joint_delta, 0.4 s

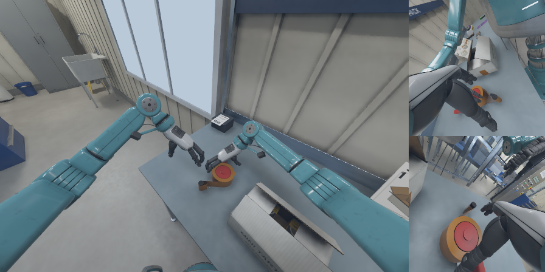R joints 54 18 -49 62 83 -83 -77, 494 -91 84, -1 3 -100, -24 97 3, 96, tips 15 -30 112, 21 123 113, 4 123 114. L joints 59 23 -45 89 87 -95 -54, 441 72 219, 0 0 -100, 31 95 0, 96, tips 15 12 123, 21 -106 124, 4 -106 126. Torso joints 406. Base. Head 0 42. Camera 122 0 619, 74 0 -67, 0 -100 0

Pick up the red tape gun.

R481475495428489533438499t500503502i500496503m500497502 Lt500499500i500500500m499500500
